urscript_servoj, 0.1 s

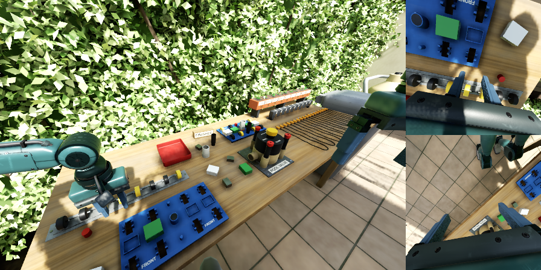R joints 136 70 -101 116 -61 111 -130, 330 -312 286, 0 0 -100, 0 100 0, 110. L joints 120 69 -124 133 95 -79 93, 326 266 76, -1 0 -100, -55 84 0, 38. Torso joints 292. Base. Camera 119 4 461, 85 4 -53, 5 -100 0
servoj([2.3767, 1.2175, -1.7697, 2.0208, -1.0596, 1.9438, -2.2659]) # right
rq_move(0) # right
servoj([2.0946, 1.2053, -2.1633, 2.3179, 1.6516, -1.3808, 1.6280]) # left
rq_move(167) # left
set_torso([0.292])
set_base([0.000, 0.000, 0.0000])

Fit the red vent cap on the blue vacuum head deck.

servoj([2.3785, 1.2159, -1.7686, 2.0195, -1.0581, 1.9463, -2.2650]) # right
servoj([2.0804, 1.3779, -2.1370, 2.3169, 1.6035, -1.4702, 1.4892]) # left
set_torso([0.291])
set_base([0.000, 0.000, 0.0001])
